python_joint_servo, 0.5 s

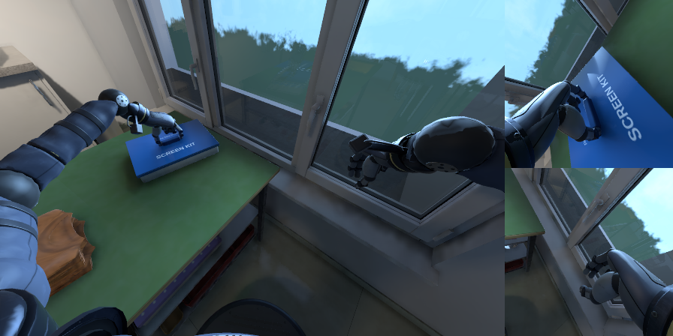R joints 100 63 -88 133 66 -82 72, 459 -211 153, 0 0 -100, 100 0 0, 22, tips 15 28 124, 23 66 125, 6 66 126, -10 40 66, -22 39 59. L joints 69 57 -61 69 92 -61 -46, 651 409 64, 15 14 -98, -68 73 0, 43, tips 13 -8 125, 14 -88 125, 6 -45 62, -10 -43 56, -22 -41 51. Torso joints 529. Base. Camera 128 10 501, 69 10 -72, 14 -99 0
right.servo_j([1.738, 1.103, -1.533, 2.326, 1.144, -1.437, 1.251])
right.gripper.move(0.022)
right.move_thumb(0.015, 0.028, 0.124)
right.move_index(0.023, 0.066, 0.125)
right.move_middle(0.006, 0.066, 0.126)
right.move_ring(-0.010, 0.040, 0.066)
right.move_little(-0.022, 0.039, 0.059)
left.servo_j([1.204, 0.997, -1.061, 1.202, 1.606, -1.071, -0.804])
left.gripper.move(0.043)
left.move_thumb(0.013, -0.008, 0.125)
left.move_index(0.014, -0.088, 0.125)
left.move_middle(0.006, -0.045, 0.062)
left.move_ring(-0.010, -0.043, 0.056)
left.move_little(-0.022, -0.041, 0.051)
torso.move(0.529)
base.move(0.000, 0.000, 0.000)

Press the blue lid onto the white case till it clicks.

right.servo_j([1.736, 1.090, -1.535, 2.313, 1.144, -1.439, 1.249])
right.gripper.move(0.023)
right.move_thumb(0.015, 0.027, 0.125)
right.move_index(0.024, 0.066, 0.125)
right.move_little(-0.021, 0.039, 0.059)
left.servo_j([1.168, 0.976, -1.064, 1.165, 1.611, -1.043, -0.836])
left.gripper.move(0.029)
left.move_thumb(0.016, -0.026, 0.124)
left.move_index(0.016, -0.070, 0.125)
left.move_ring(-0.010, -0.042, 0.056)
left.move_little(-0.021, -0.041, 0.051)
torso.move(0.528)
